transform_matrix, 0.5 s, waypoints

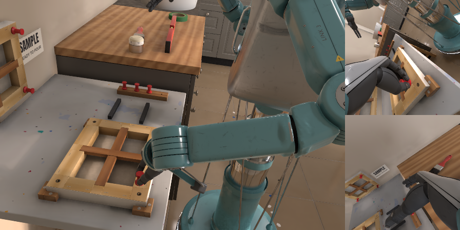R 460 -44 348, 7 87 -49, 86 -30 -41, 96, tips 15 -12 123, 21 106 124, 4 106 125. L 206 486 85, 37 13 -92, -34 94 -1, 3, tips 16 -36 124, 23 -53 125, 6 -57 126. Base. Camera -25 917 579, 31 -78 -54, -90 -43 10
right matrix: 0.505 0.860 0.067 0.460 0.394 -0.299 0.869 -0.044 0.768 -0.413 -0.490 0.348; gripper: 0.096; thumb: 0.015 -0.012 0.123; index: 0.021 0.106 0.124; middle: 0.004 0.106 0.125
left matrix: -0.863 -0.339 0.374 0.206 -0.314 0.941 0.130 0.486 -0.396 -0.005 -0.918 0.085; gripper: 0.003; thumb: 0.016 -0.036 0.124; index: 0.023 -0.053 0.125; middle: 0.006 -0.057 0.126
base: 0.000 0.000 0.000

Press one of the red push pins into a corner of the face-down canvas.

right matrix: 0.505 0.860 0.067 0.460 0.393 -0.299 0.869 -0.044 0.768 -0.413 -0.489 0.348
left matrix: -0.862 -0.351 0.366 0.202 -0.324 0.936 0.135 0.493 -0.391 -0.002 -0.921 0.080; gripper: 0.000; thumb: 0.014 -0.044 0.122; index: 0.023 -0.051 0.125; middle: 0.006 -0.050 0.123
